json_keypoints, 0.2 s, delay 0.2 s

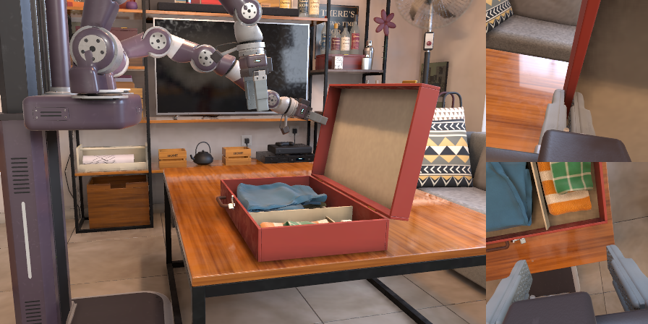R 444 -220 376, 12 0 -99, 0 -100 0, 85. L 809 203 298, 94 0 -35, 0 -100 0, 8. Base. Camera 178 -1238 423, 22 96 -18, 98 -22 0
{"right": {"points": [429.1, -219.3, 494.9, 443.6, -167.1, 375.7, 444.1, -271.9, 375.9]}, "left": {"points": [696.3, 203.0, 340.7, 808.5, 189.2, 298.3, 808.5, 217.1, 298.3]}, "base": [0.0, 0.0, 0.000]}

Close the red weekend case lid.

{"right": {"points": [429.3, -219.3, 494.8, 443.9, -167.1, 375.6, 444.4, -271.8, 375.8]}, "left": {"points": [680.7, 202.5, 338.8, 794.3, 191.2, 300.3, 794.3, 214.1, 300.3]}, "base": [-0.1, 0.1, 0.000]}
